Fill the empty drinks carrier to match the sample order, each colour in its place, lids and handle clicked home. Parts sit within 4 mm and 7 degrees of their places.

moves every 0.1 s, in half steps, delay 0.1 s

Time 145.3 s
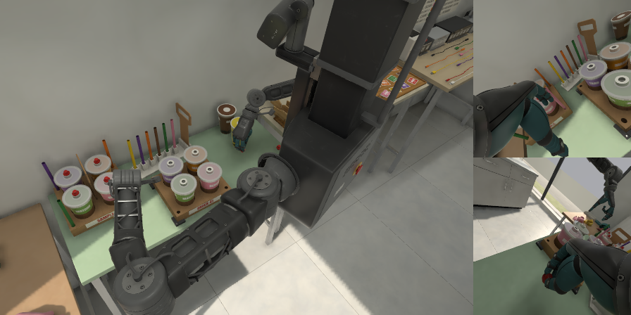C548 R516756497498600499450498413005t515534624i524555626m506553625r490542557e612688538 L423731415499600501549501413089t514505624i524402626m506401625r490460566e464664309

R410454458499500503500
R409452456e411498496
R410452458498500501500e409494492
R410452458498500501500e409492488
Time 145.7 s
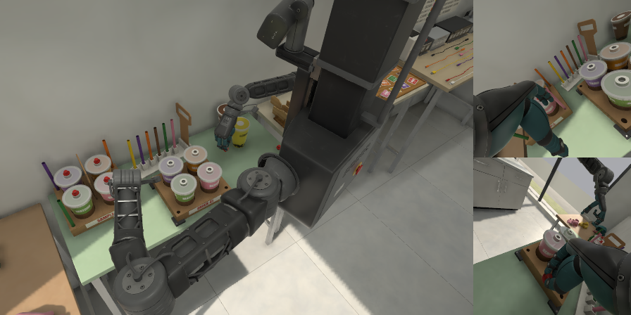C548 R497746488498600499450498413005t515534624i524555626m506553625r490542557e594690537 L424731415499600501549501413089t514505624i524402626m506401625r490460566e464664309

R411454457
R411452457
R410452458499500503500
R410454458
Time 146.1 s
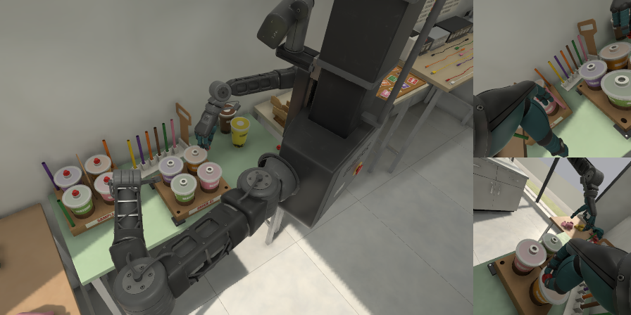C548 R479736479498600498450497413005t515534624i524555626m506553625r490542557e575688534 L423731415499600501549501413089t514505624i524402626m506401625r490460566e464664309

R409462456498500501500t503509498i498493498m500498499r500501500
R407474457t503510497i498492497m500497498e410482449
R410502458t503511496r499501499e418490443
R418528463499502503500t503512496m499496498e429506439
